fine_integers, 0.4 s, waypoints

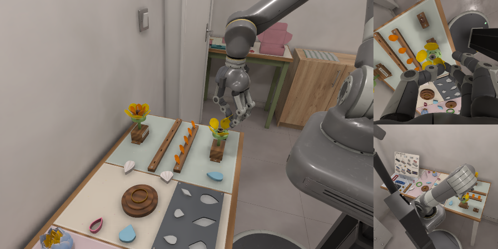R 415 -39 196, 0 0 -100, -100 10 0, 0, tips 0 9 164, 30 46 178, 0 25 177, -30 46 178. Camera 138 591 602, 48 -67 -57, -80 -60 5
41492,-3929,19630,21100,-23252,35,0,0,875,16432,3034,4638,17799,0,2522,17709,-3034,4642,17819

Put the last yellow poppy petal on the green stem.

39670,-4641,17574,25827,-17937,67,0,0,1146,16292,3034,4715,17845,0,1625,17457,-3034,4718,17789
